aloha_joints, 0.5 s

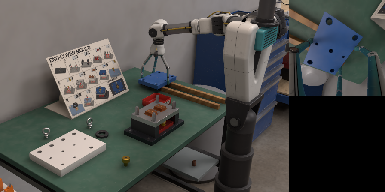R joints 72 40 -84 55 80 -73 16, 707 -436 892, 7 0 -100, 100 0 7, 135, tips 0 -92 198, 45 45 203, -49 45 203. Torso joints 476. Base. Camera -484 1256 1735, 54 -73 -42, -79 -61 3
[1.254, 0.695, -1.470, 0.951, 1.401, -1.270, 0.272, 0.77, 0.000, -0.092, 0.198, 0.045, 0.045, 0.203, -0.049, 0.045, 0.203, 0.476, 0.000, 0.000, 0.000]

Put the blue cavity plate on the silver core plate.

[1.263, 0.702, -1.468, 0.966, 1.401, -1.286, 0.279, 0.67, 0.000, -0.043, 0.203, 0.017, 0.010, 0.200, -0.018, 0.010, 0.201, 0.476, 0.000, 0.000, 0.000]
